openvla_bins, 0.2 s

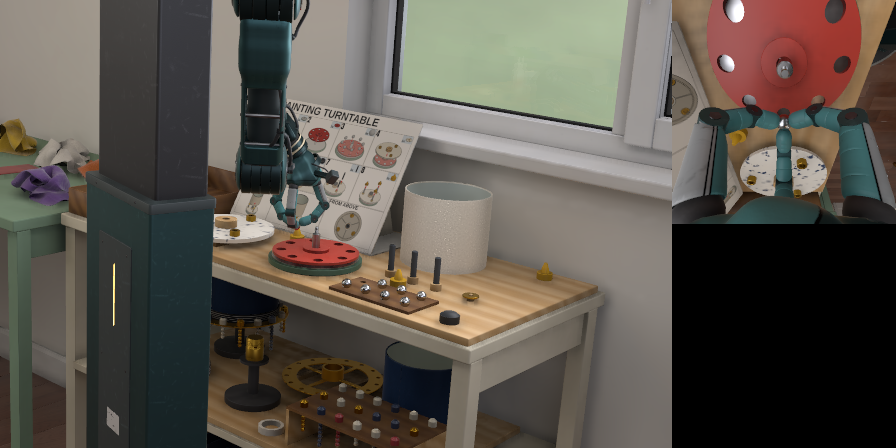R -82 6 2289, -5 97 25, -94 4 -34, 13, tips 0 -15 136, 13 8 137, -13 7 137. Base. Camera 1449, 6 -97 -25

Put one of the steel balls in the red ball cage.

122 144 138 128 128 128 0 128 129 128 127 127 127 129 127 127 128 128 128
